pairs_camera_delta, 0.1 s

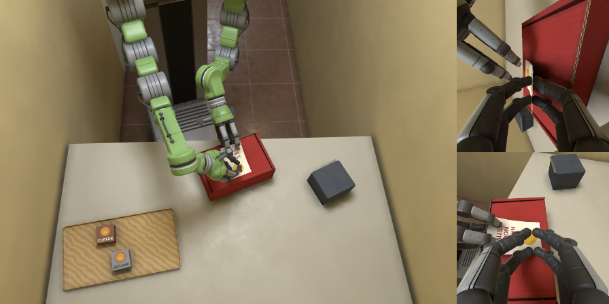R 18 53 1258, 58 11 80, 37 84 -39, 0, tips 19 -10 147, 18 7 147, -18 9 147, -18 -8 147. L 11 -15 1307, 30 94 14, -24 -7 97, 0, tips 18 4 146, 18 -7 146, -18 -7 146, -18 5 145. Base. Camera 1288, 5 -43 -90

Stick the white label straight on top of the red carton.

R: position x=+21 y=-4 z=+17 rotation rx=+0.1 ry=-0.2 rz=-0.4 grip=-1 thumb thumb_x=+0 thumb_y=+2 thumb_z=-1 index index_x=+0 index_y=-2 index_z=+0 middle middle_x=+0 middle_y=-2 middle_z=-1 ring ring_x=+0 ring_y=+2 ring_z=+0 | L: position x=-2 y=+3 z=+11 rotation rx=+4.9 ry=-1.8 rz=+1.1 thumb thumb_x=+0 thumb_y=-8 thumb_z=-3 index index_x=+0 index_y=+12 index_z=-5 middle middle_x=+0 middle_y=+11 middle_z=-5 ring ring_x=+0 ring_y=-10 ring_z=-4 | base forward=+0 left=+0 turn_left=+0.0
